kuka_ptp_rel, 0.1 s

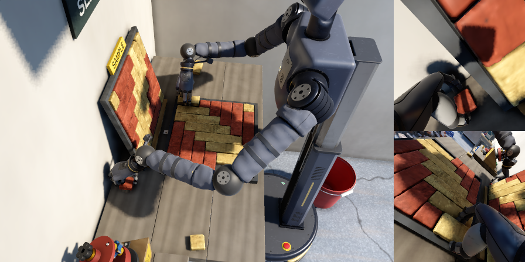R joints 24 33 -27 86 72 -83 -70, 484 -200 36, 0 -3 -100, 0 100 -3, 44, tips 15 17 124, 24 75 126, 6 76 126, -10 43 56, -22 42 50. L joints 47 35 -59 66 40 -47 32, 666 274 22, -2 0 -100, -100 2 2, 57, tips 15 -11 124, 24 -82 125, 7 -83 126, -10 -40 66, -21 -39 59. Torso joints 800. Base. Camera 327 996 1176, 6 -66 -75, -99 -12 2

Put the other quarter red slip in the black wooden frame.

R: PTP_REL {A1 -0.72, A2 0.11, A3 0.86, A4 -0.55, A5 1.34, A6 0.65, A7 -1.60}
R: GRIP(29.0)
L: PTP_REL {A1 -0.05, A2 -0.21, A3 -0.03, A4 -0.41, A5 -0.05, A6 0.25, A7 -0.09}
L: GRIP(56.2)
